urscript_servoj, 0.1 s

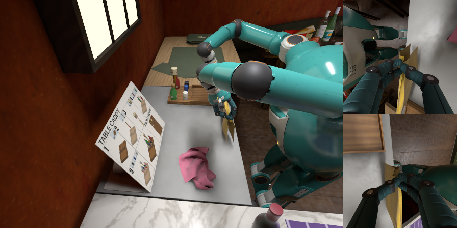R joints 90 72 -74 111 120 -99 -121, 330 -235 169, -51 1 -86, -86 0 51, 0, tips 0 -7 145, 12 4 146, -12 4 147. L joints 119 39 -101 97 -42 77 66, 330 17 170, -50 0 -86, 86 0 -50, 0, tips 0 9 145, 12 -3 146, -12 -1 147. Torso joints 463. Base. Camera 484 719 711, 11 -78 -61, -99 -11 -4
servoj([1.5705, 1.2620, -1.2965, 1.9314, 2.0918, -1.7286, -2.1197]) # right
rq_move(255) # right
set_thumb([0.000, -0.007, 0.145]) # right
set_index([0.012, 0.004, 0.146]) # right
set_middle([-0.012, 0.004, 0.147]) # right
servoj([2.0694, 0.6809, -1.7648, 1.6888, -0.7266, 1.3449, 1.1512]) # left
rq_move(255) # left
set_thumb([0.000, 0.009, 0.145]) # left
set_index([0.012, -0.003, 0.146]) # left
set_middle([-0.012, -0.001, 0.147]) # left
set_torso([0.463])
set_base([0.000, 0.000, 0.0000])

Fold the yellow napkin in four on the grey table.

servoj([1.5693, 1.2611, -1.2978, 1.9294, 2.0894, -1.7291, -2.1193]) # right
set_thumb([0.000, 0.009, 0.137]) # right
set_index([0.012, -0.007, 0.141]) # right
set_middle([-0.012, -0.008, 0.141]) # right
servoj([2.0680, 0.6804, -1.7667, 1.6871, -0.7279, 1.3461, 1.1515]) # left
set_thumb([0.000, -0.007, 0.138]) # left
set_index([0.012, 0.007, 0.141]) # left
set_middle([-0.012, 0.011, 0.140]) # left
